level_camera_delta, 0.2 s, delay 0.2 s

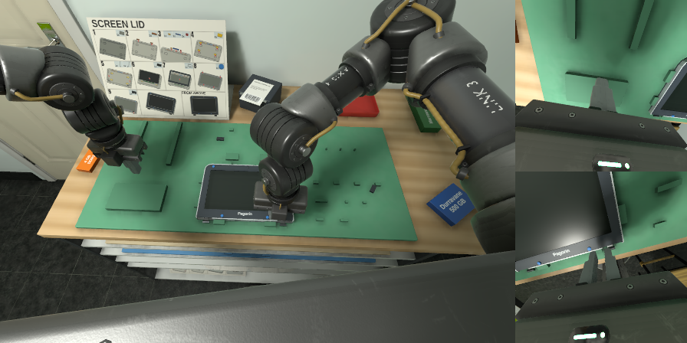R 50 567 230, 0 100 0, 99 0 -11, 14. L -328 547 355, 0 100 0, 99 0 -11, 0. Base. Head -7 58. Camera 630, 0 85 53, 100 0 0

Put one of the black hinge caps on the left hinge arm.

R525485507500499500500 L518503514500500500536 B500500500 E501500
